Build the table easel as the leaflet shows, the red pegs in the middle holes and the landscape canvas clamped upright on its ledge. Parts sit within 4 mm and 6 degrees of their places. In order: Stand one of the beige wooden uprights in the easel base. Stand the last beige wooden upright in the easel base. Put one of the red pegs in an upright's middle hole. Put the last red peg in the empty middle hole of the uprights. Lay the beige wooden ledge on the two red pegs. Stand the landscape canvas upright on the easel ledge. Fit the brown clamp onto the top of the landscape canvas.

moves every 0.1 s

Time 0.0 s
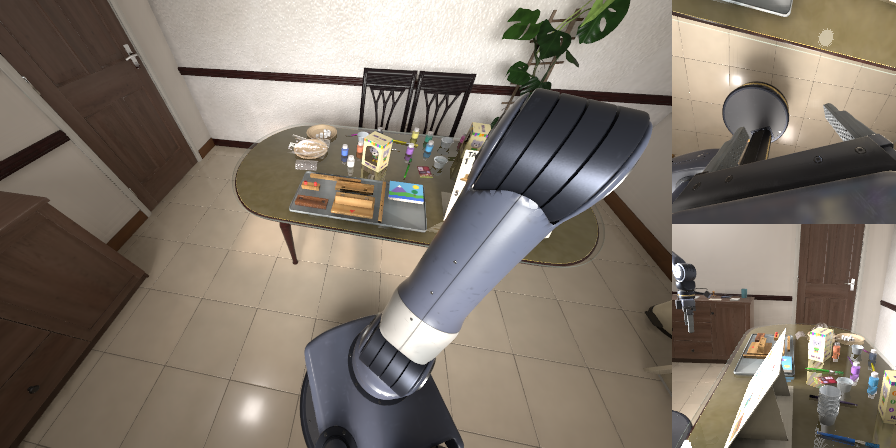C551 R593636347500600499596500528110e548530294

hold
B502498497
B508492490
B515484481
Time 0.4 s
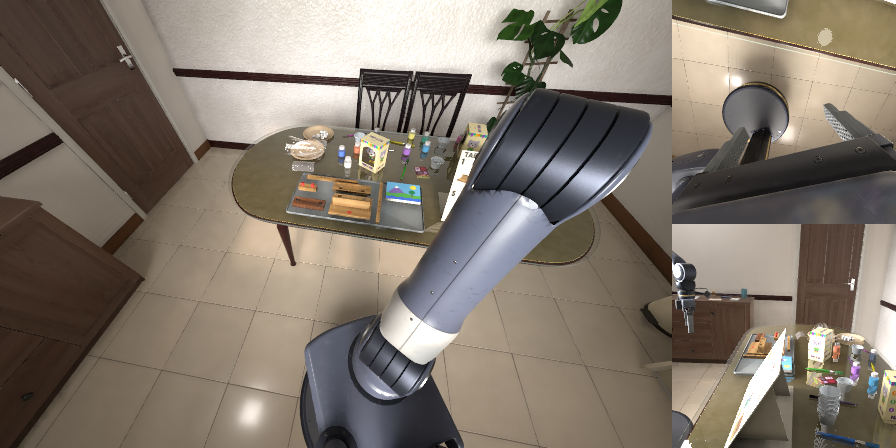C551 R594636347500600499596500528110e547530294

B522476471
B528469463
B533463456
B537458449
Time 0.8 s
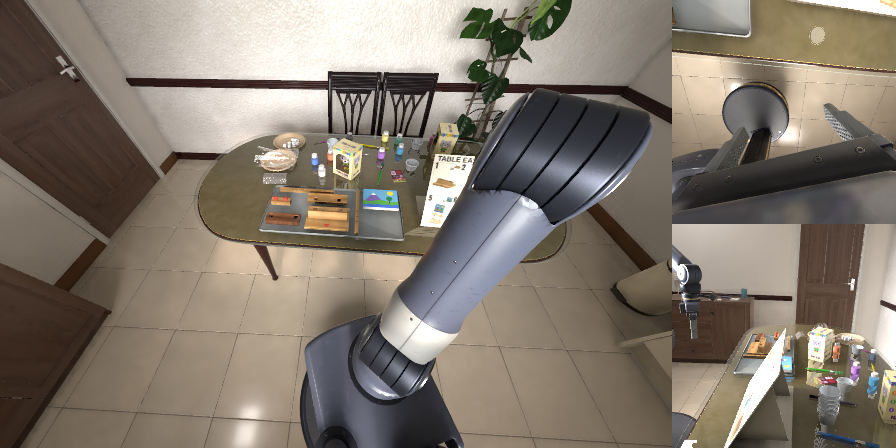C551 R594636347500600499596500528110e546530292

B541454444
B542452443
B543450441
B542451442
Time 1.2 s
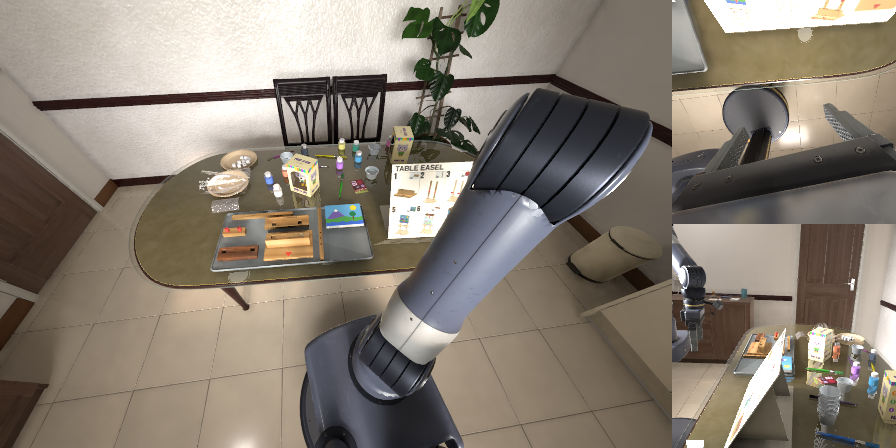C551 R593636347500600499596500528110e545530291

B541453444
B538457448
B534462453
B529467460
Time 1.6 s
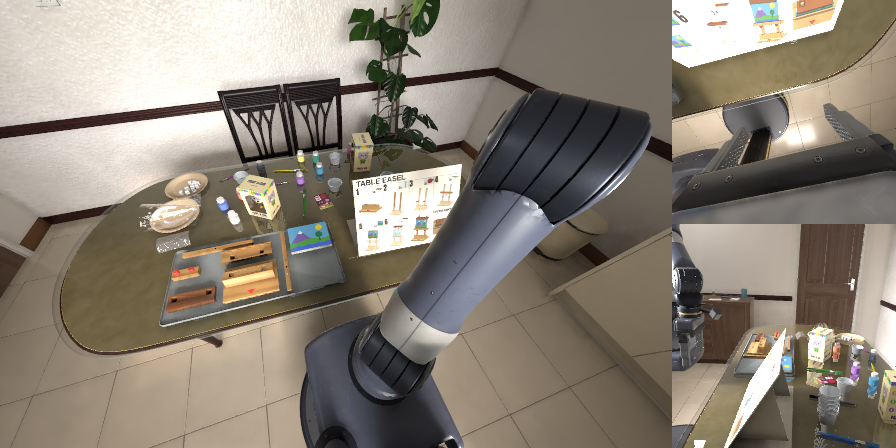C551 R593636346500600499596500528110e546530292

B524474468
B517482478
B510489487
R499499498
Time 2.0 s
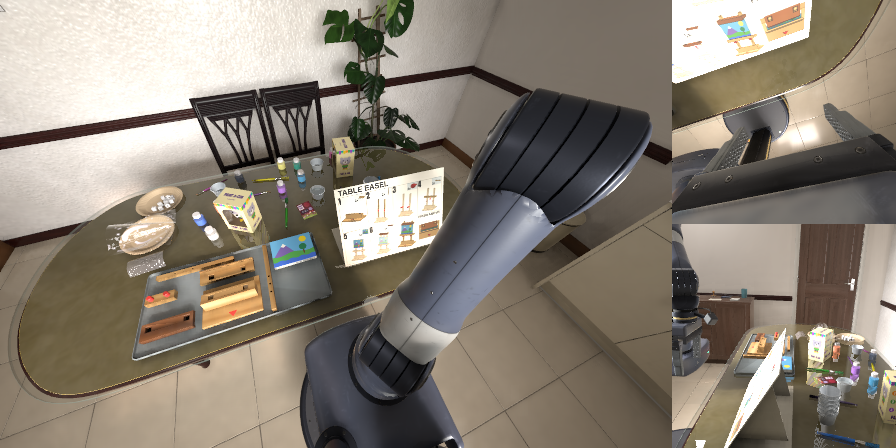C551 R593636346500600499596500528110e547530294

hold
hold
hold
hold
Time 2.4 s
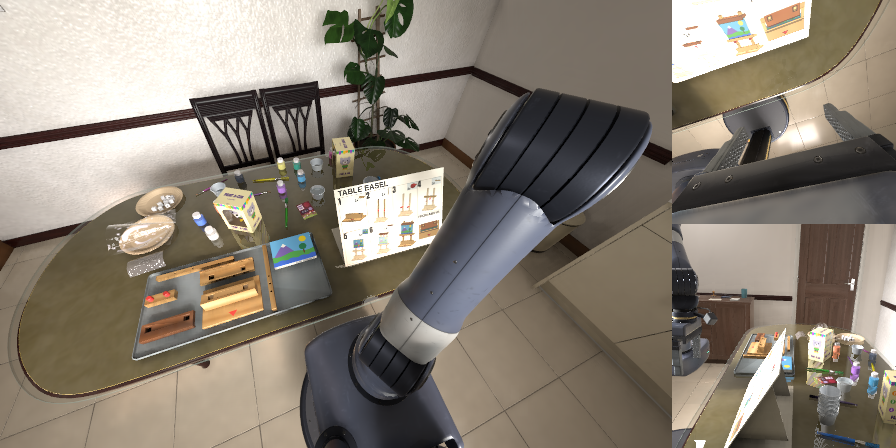C551 R593636347500600499596500528110e548530294

R486501499501496502460
R470503498502492504460
R456504498503490505460
R446504498503489505460
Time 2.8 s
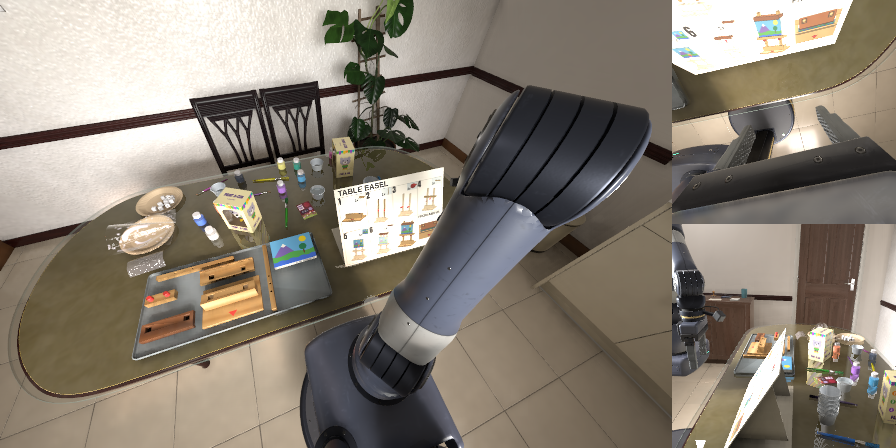C551 R579638346494600502592505540085e543529292

R439504497502488506460
R435504496502487507460
R433504496503485508460
R433503497503483510465
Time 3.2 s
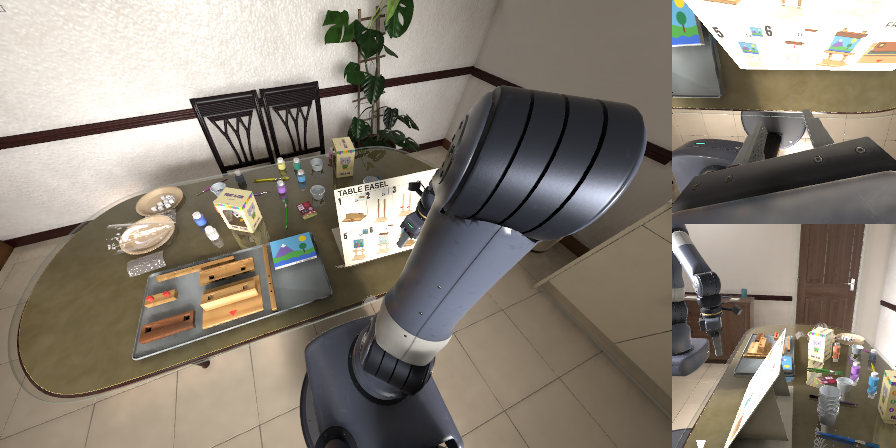C551 R550639345484599503580511559049e535526286

R433501498504479511500
R431500499505476512500
R431501500506475513500
R431503500506475513500
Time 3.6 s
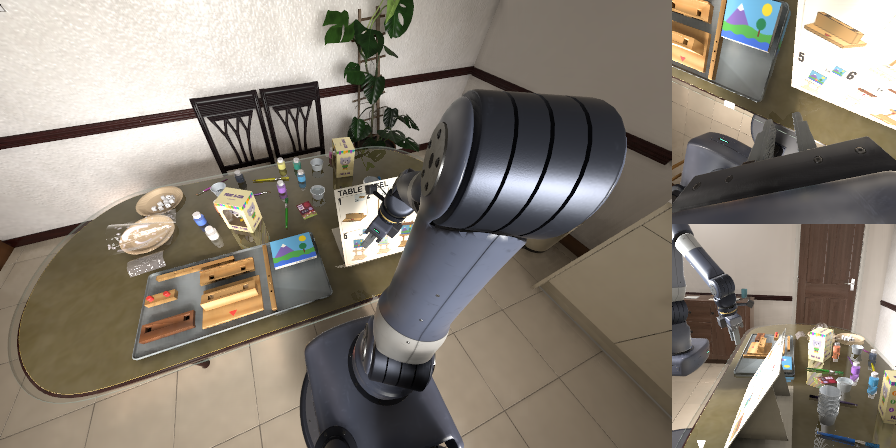C551 R524640345468595502556517581028e530526285

R432504501505478511500
R433505501504481510500
R433507500504484510500
R434508500504486509500
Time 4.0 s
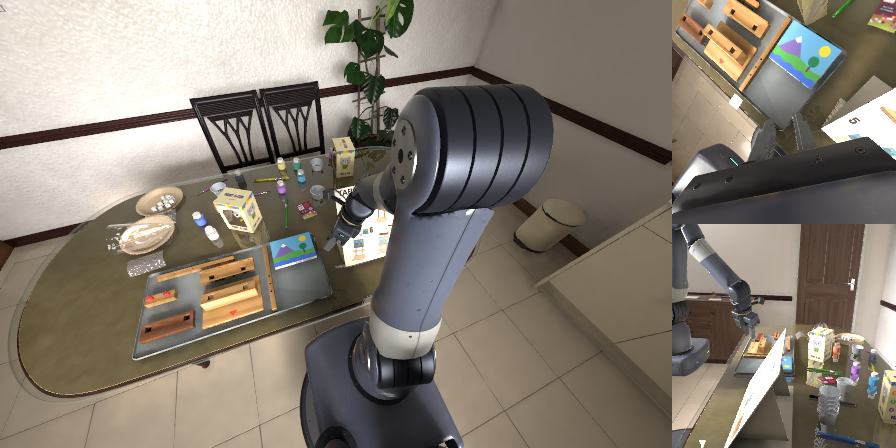C551 R491643345454589496524517596028e526527292

R434508500503488507500
R434509500503489507500
R435510500503490507500
R436510500503491506500
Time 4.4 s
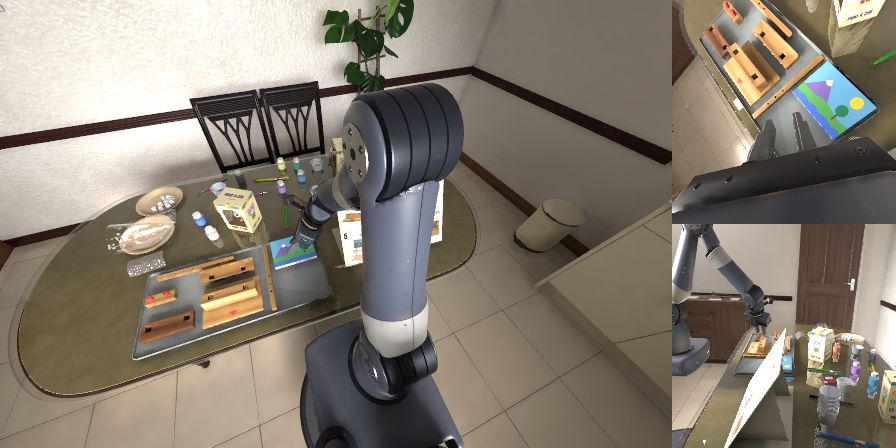C551 R462648346447585492507514599028e515531301

R434510499502492506500
R435511499502492505500
R435511500502493505500
R436511499502493505500
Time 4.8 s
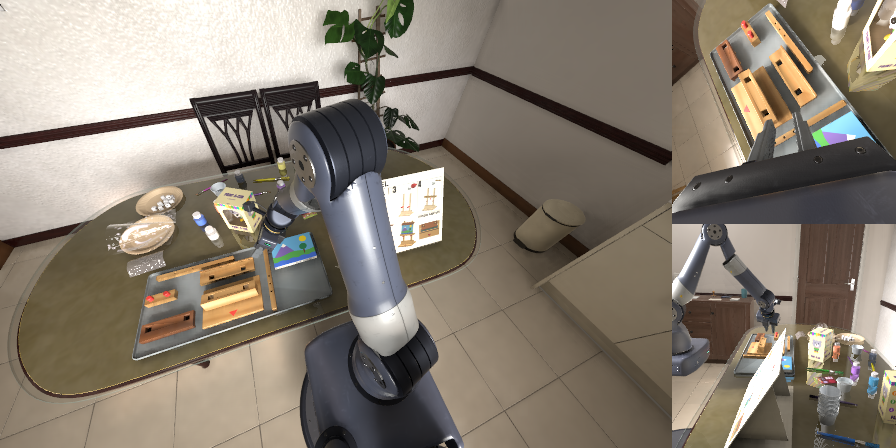C551 R434653346443581488494511599028e500538309

R436512499502493505500
R435512499502494505500
R437512499502494505500
R436512498502494505500
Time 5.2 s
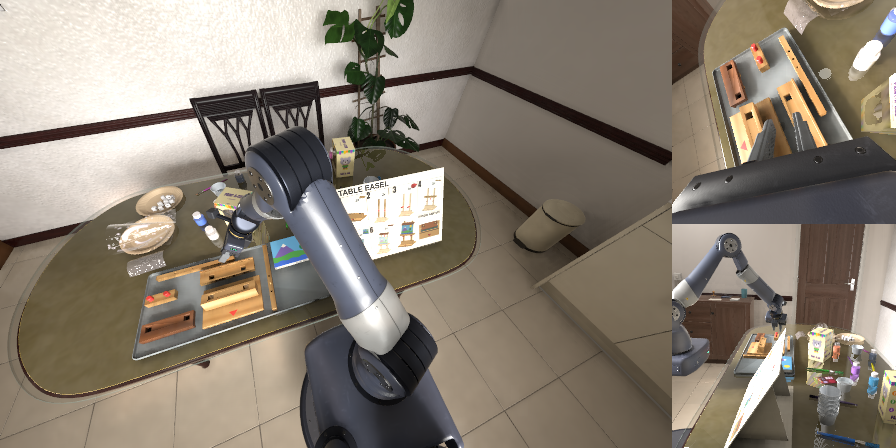C551 R409658345440579484485508599028e484549314

R436513498502494505500
R436514498502494505500
R439514499502494505500
R442515499502494505500
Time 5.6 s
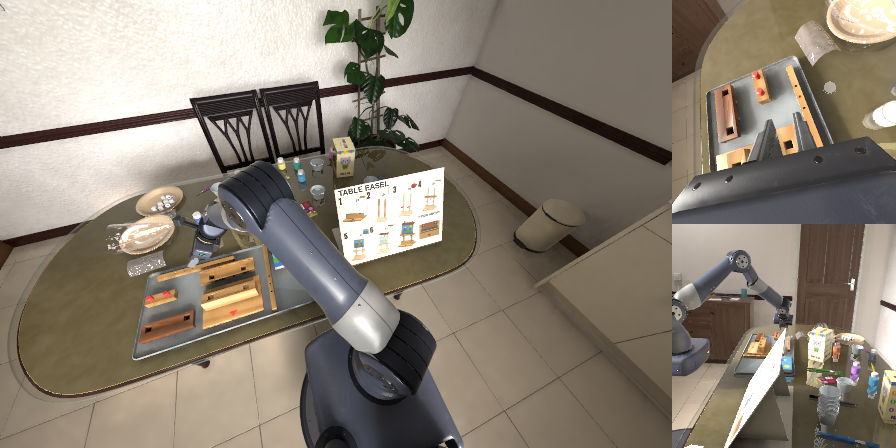C551 R378665345437575480474503596028e468564317

R454517499502494505500
R467518498502494505500
R482517499
R494515500
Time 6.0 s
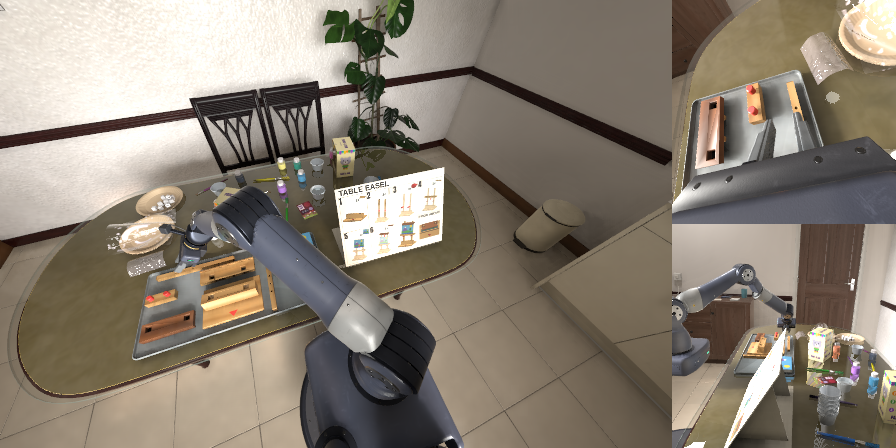C551 R366673344435572477467500594028e460579318

R500509501
R501504501
hold
R501500500
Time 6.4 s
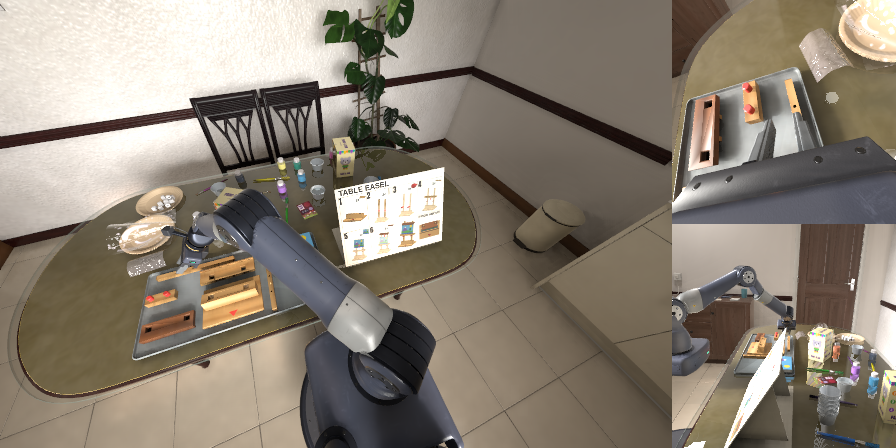C551 R366675345435572477467500595028e459581319

hold
R501499499
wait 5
R502498500
hold
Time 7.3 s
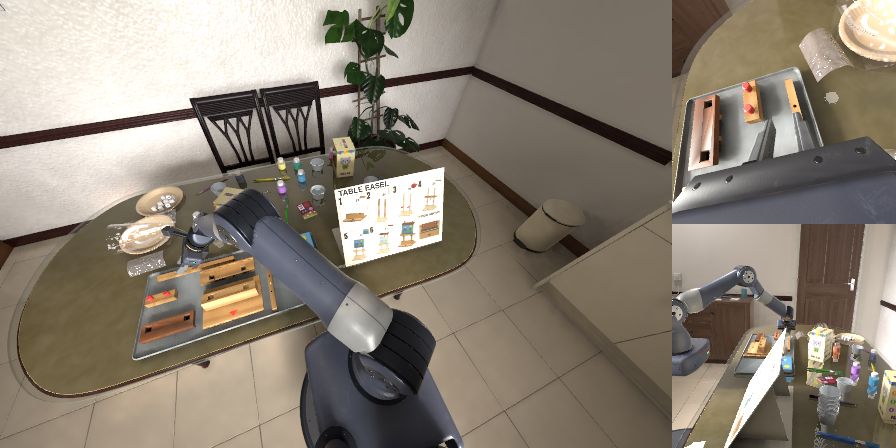C551 R366675345435572477467500595028e459581319

R502498499
hold
hold
R502506505
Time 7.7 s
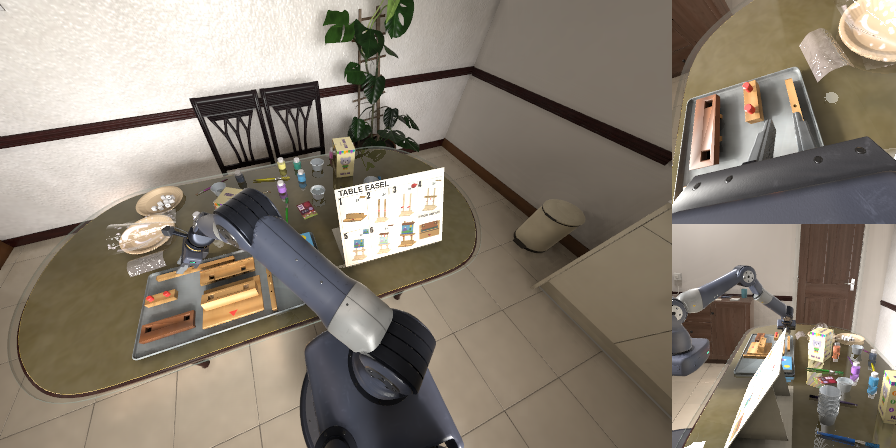C551 R366675345434572477467500595028e459581319

R503513510
R504516511
R503513508500501500500
R502509505
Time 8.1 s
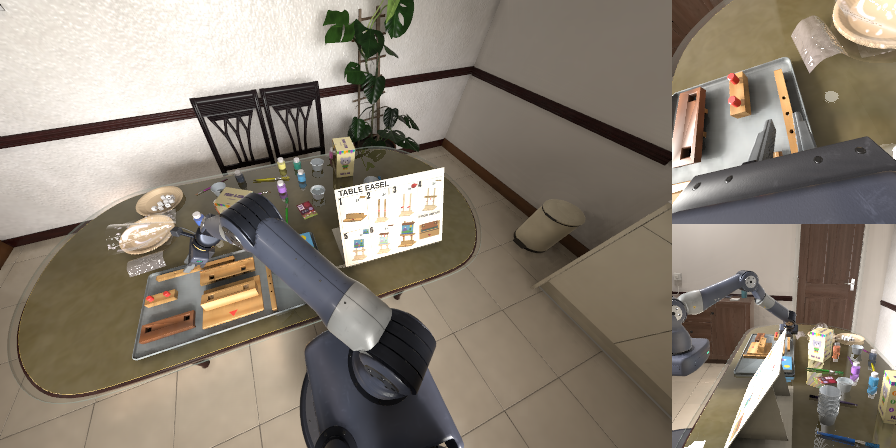C551 R367682349435572478468500595028e459586322

R501506501
R501507500
R501508499
R501510500
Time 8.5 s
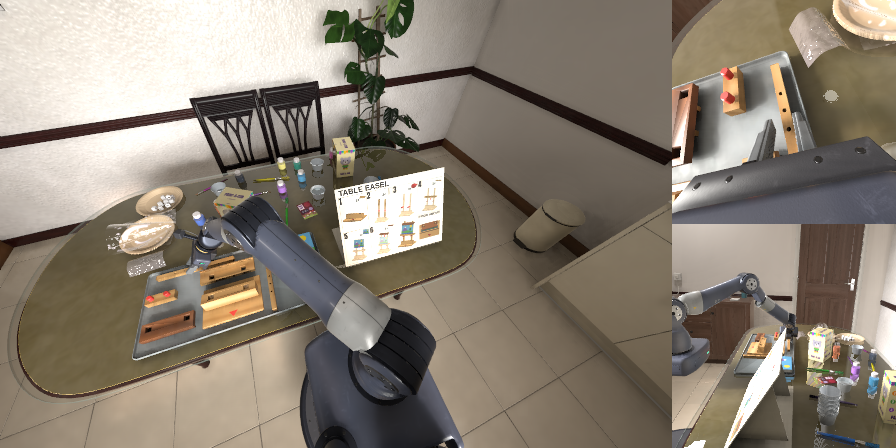C551 R367686349434572478468500595028e458589323

R501511499500500500472
R502508499
R501503499
hold
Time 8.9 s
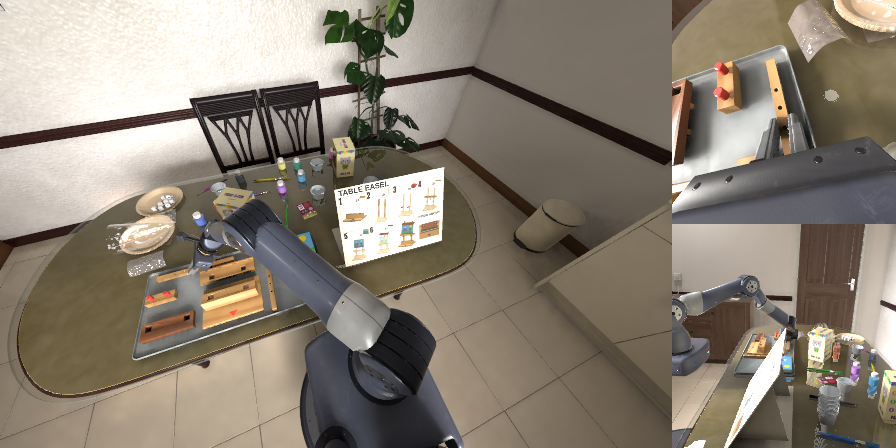C551 R367688349434572478468500595015e457592323

hold
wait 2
R501491499
R501480499501499500500
R503471499506495498500
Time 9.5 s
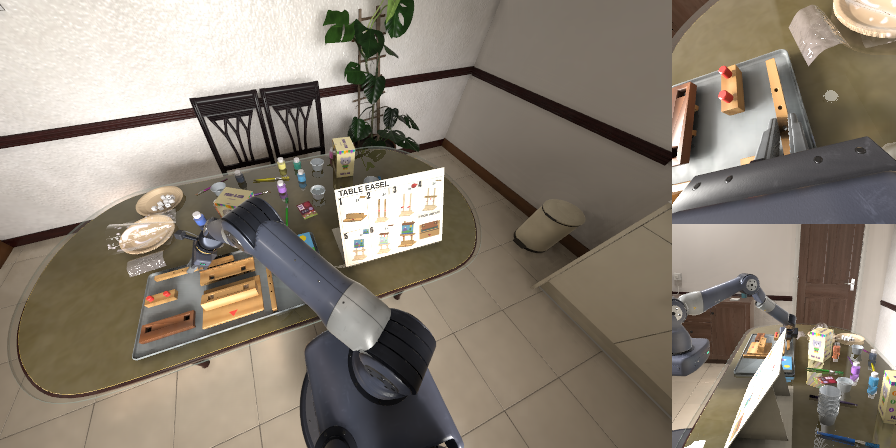C551 R367685349435572478468500595015e458589322

R505471498510492496500
R504479498509493497500
R503488498506495498500
R502494499
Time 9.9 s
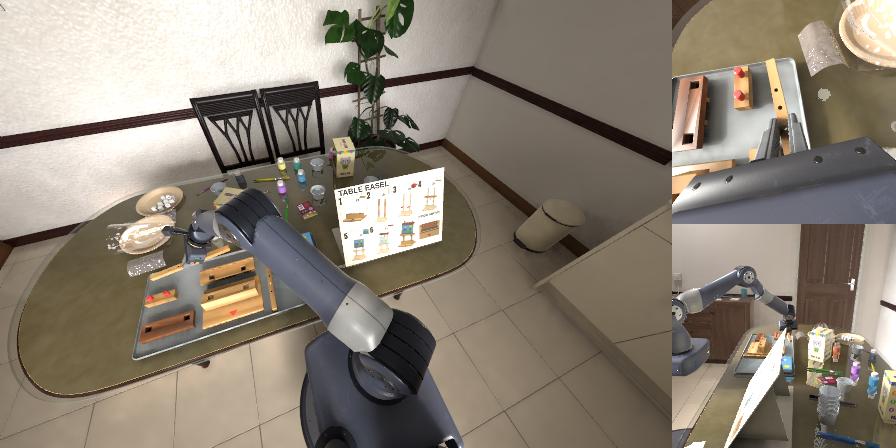C551 R369676349440578481458490590015e459581320

hold
hold
R505488497506495499500
R509477494512489497500
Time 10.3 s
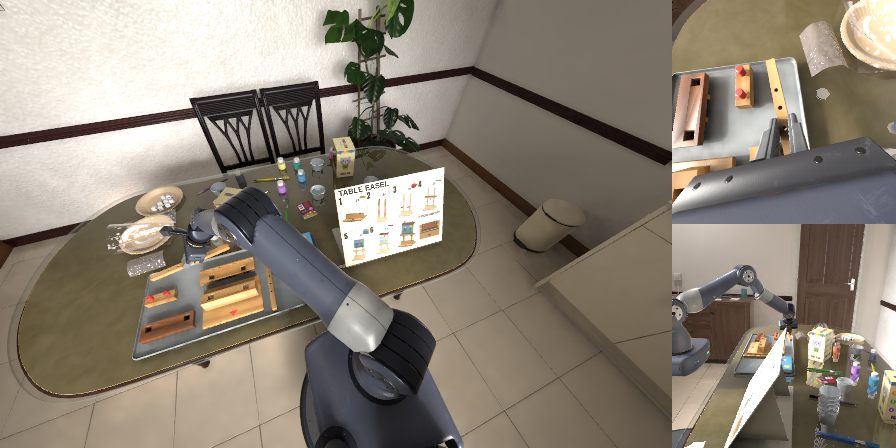C551 R369674348442579482455487588015e460579318

R515467489517483494500
R520463486521479491500
R524458481525475489500
R528457478527472487500
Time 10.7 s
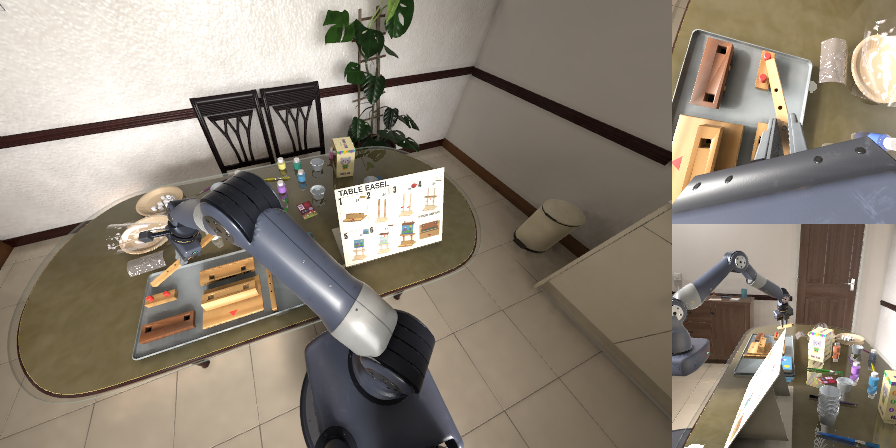C551 R377658343456589492428470563015e465563309

R531459476528470485500
R531465476529470484500
R530472477531472484500
R529479478531474484500
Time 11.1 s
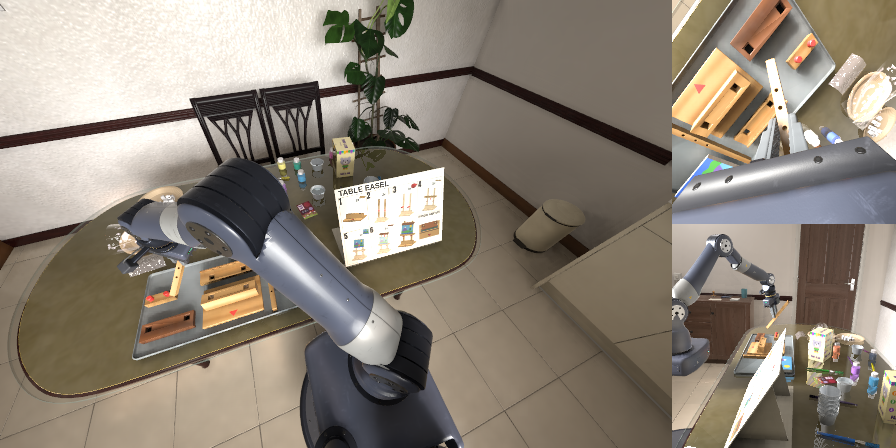C551 R390643333476595518404474512015e472547293

R525487480530476486500
R519495485528479488500
R512504490523484491500
R507510493518489495500
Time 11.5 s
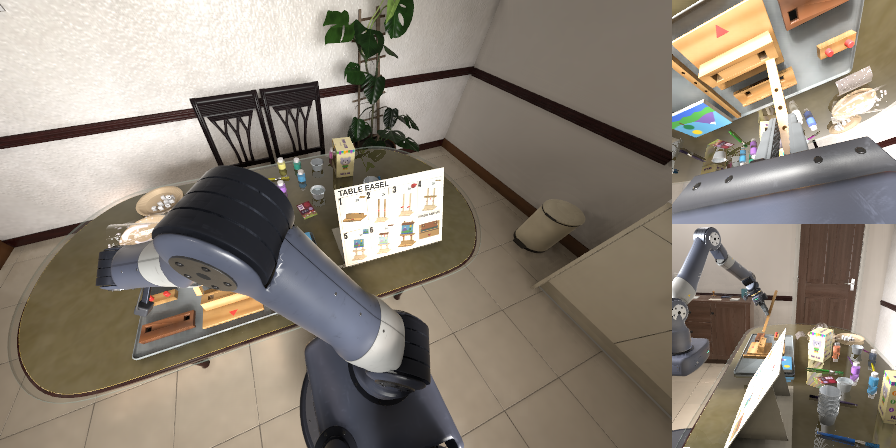C551 R397640327482587547403493476015e475542282

R504514496510494497500
R503514497
R502510498
R502505499
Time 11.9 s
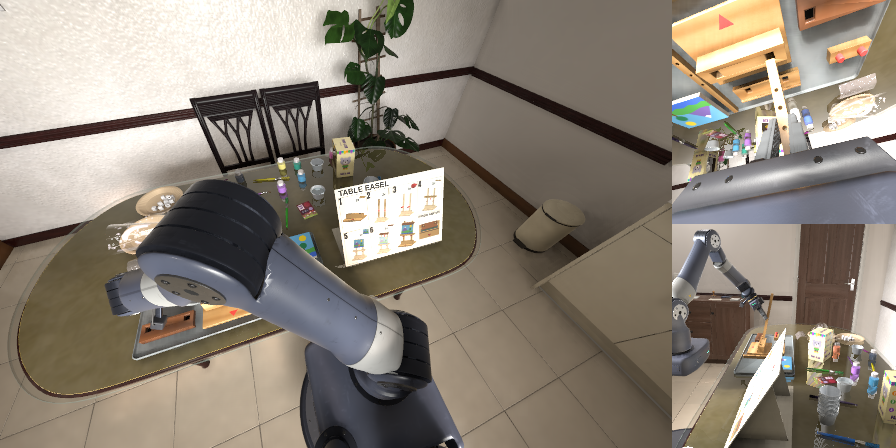C551 R399646325482581556405501468015e473544280

hold
hold
hold
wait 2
R500501500
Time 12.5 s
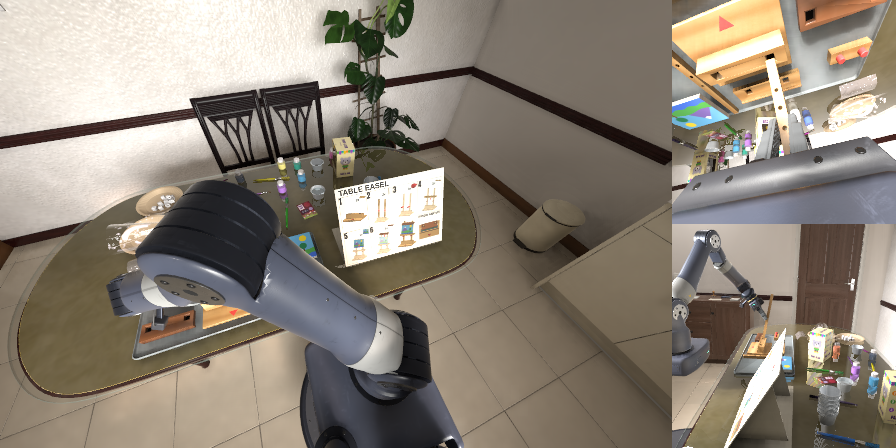C551 R399647325482581556405501469015e472544280

R500504501
R501505500
R501505499
R502506499
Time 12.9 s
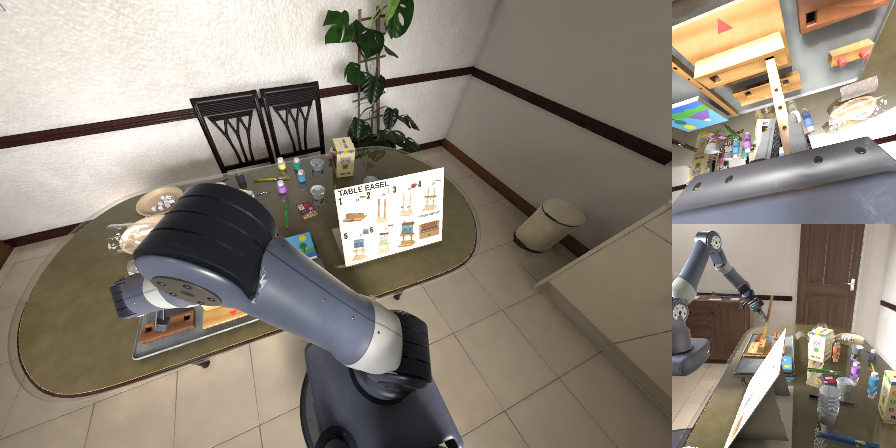C551 R399649324482581556405500468015e471545280

R502508499
R502512498
R502516497
R502514497
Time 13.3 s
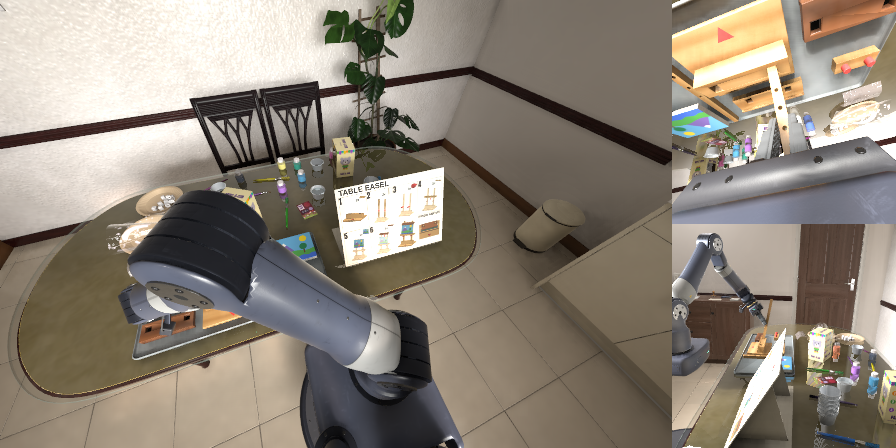C551 R399655323482581556405500469015e469547281

R502511498
hold
R501501500
hold
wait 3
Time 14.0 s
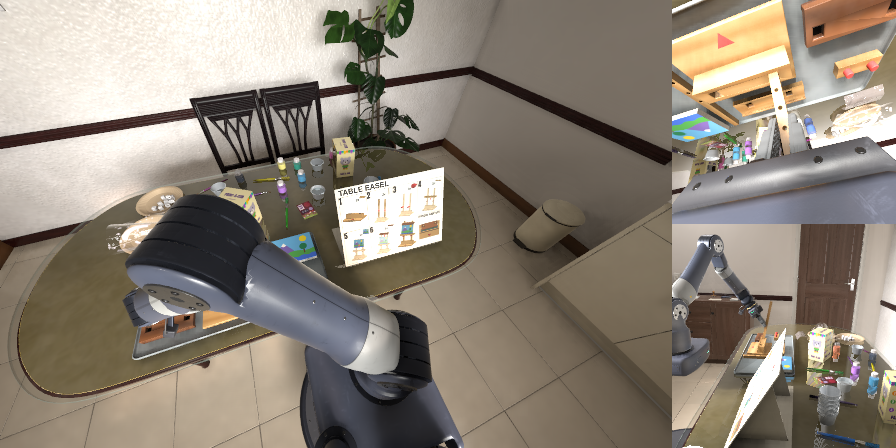C551 R399658323482581556405500468015e467548281

R501499500500500500517
hold
hold
hold
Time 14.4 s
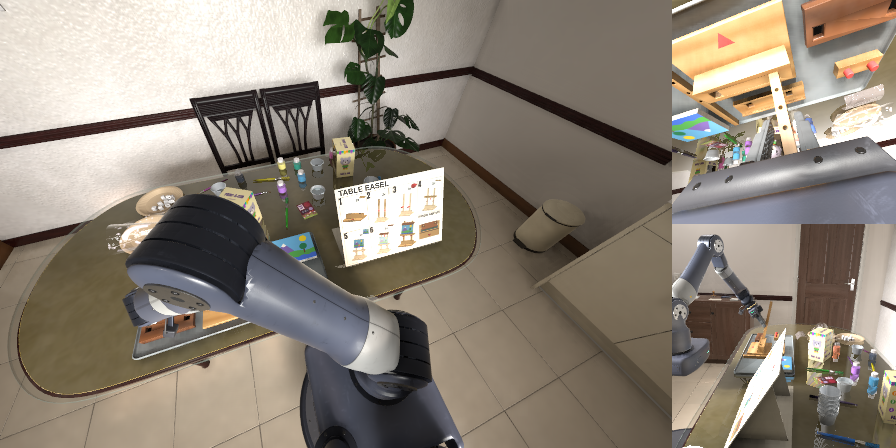C551 R399657323482581556405500469032e467548281

hold
hold
R503491494
R507482488499500500500
R514479485491501496500
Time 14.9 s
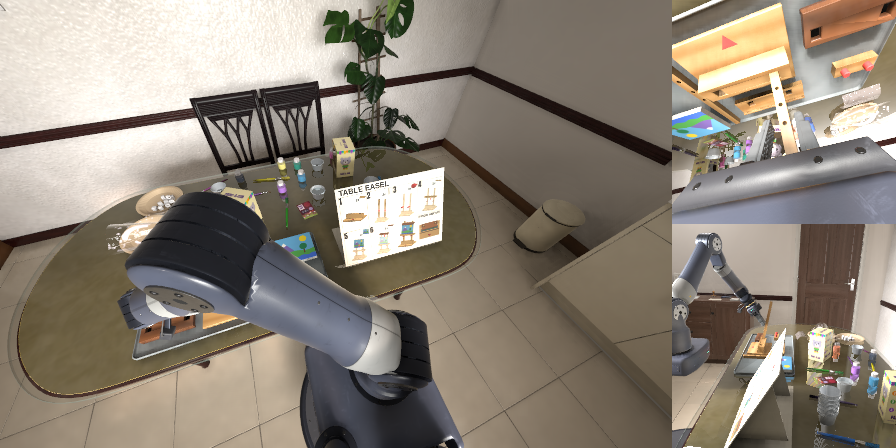C551 R400655321482581555405500468032e470546279

R523483488482501493500
R534490499473500494500
R544498510468500496500
R545506523470500498500
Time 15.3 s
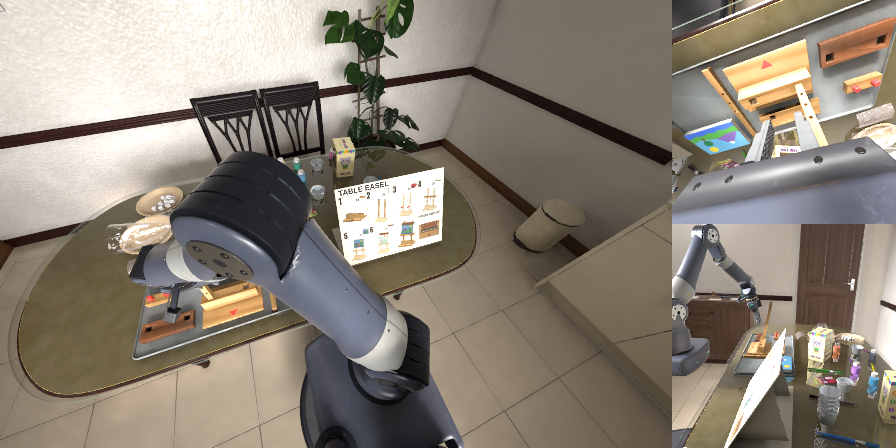C551 R414649319490597522405497470032e482538286

R543514532474500499500
R540523535478499497500
R538530535481498495500
R534536531483498491500
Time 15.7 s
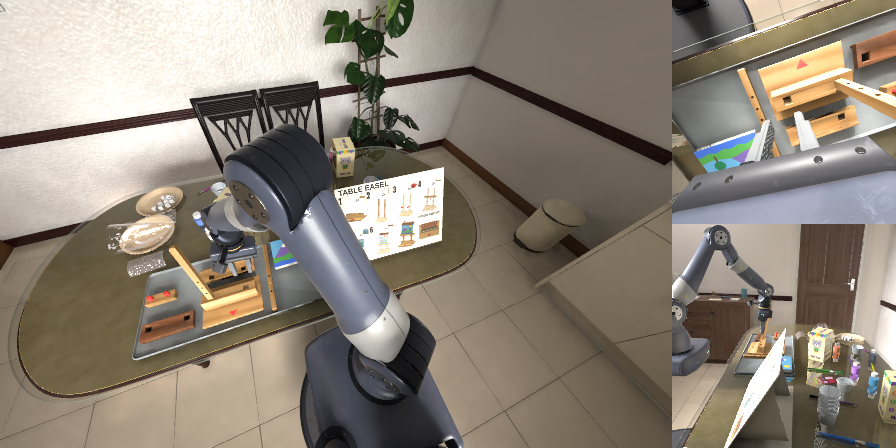C551 R432659333494599487405490471032e484543303

R530538525485497487500
R522538515488497488500
R514534507492498492500
R507524502496499496500
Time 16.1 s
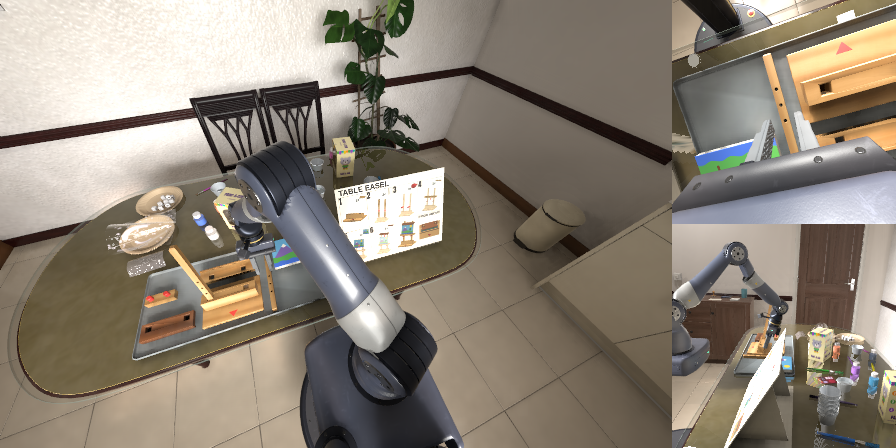C551 R441675340510594468405499469032e477558319

R503516500
R501509500
R500504500
hold
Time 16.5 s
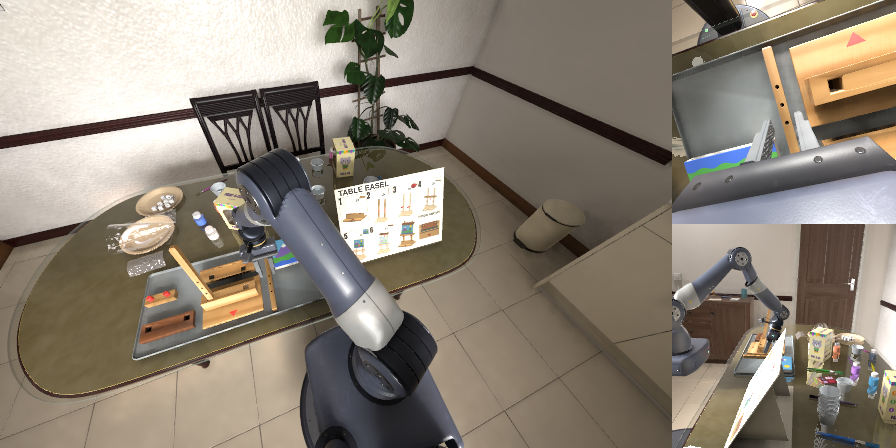C551 R442680341511594467405500468032e475562321

hold
hold
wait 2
R502509497
R503519495500501500500
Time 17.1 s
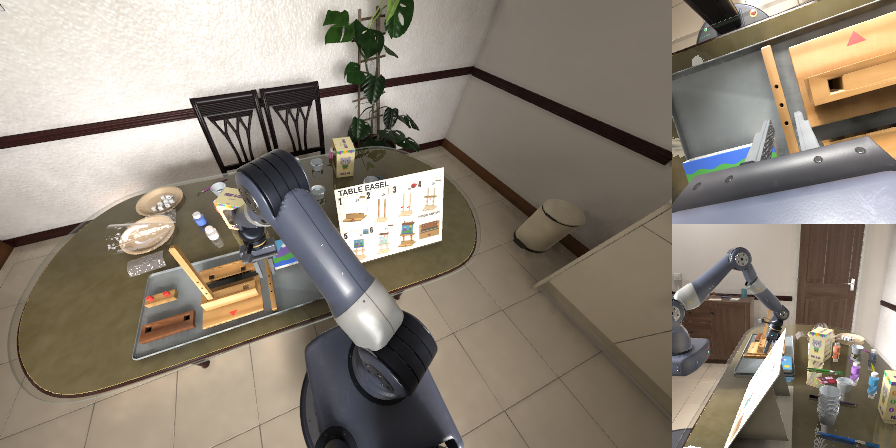C551 R442682340511594467405500468032e474562321

R502520496
R501515499500500500468
R501509500
R501504500
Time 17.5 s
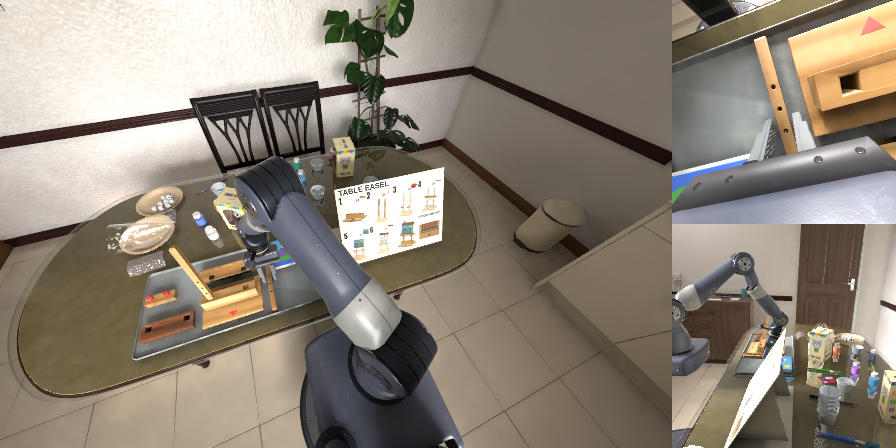C551 R442689339511594467405501469027e472567323

hold
hold
hold
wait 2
R501490499
